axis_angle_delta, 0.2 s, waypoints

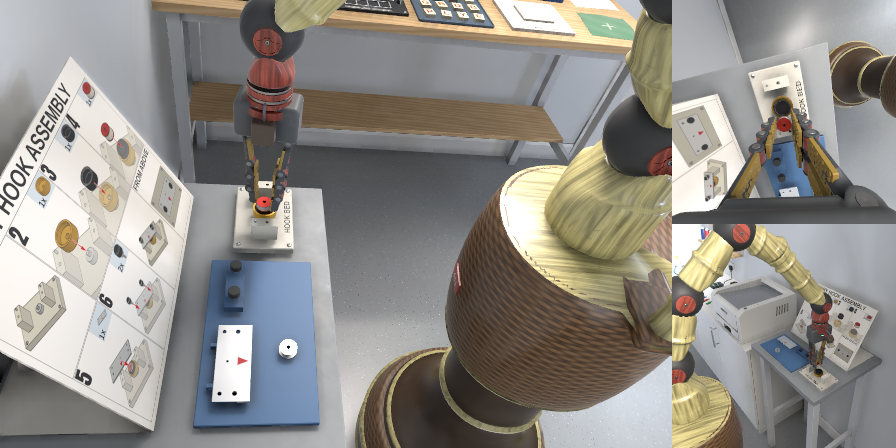R 576 26 86, -1 1 -100, -100 0 1, 24. Camera 478 633 658, -3 -70 -71, -99 -9 13

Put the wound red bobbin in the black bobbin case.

position: 0.4 -2.1 -1.1; rotation: -0.03 -0.04 1.00 10.5; gripper: 2.1
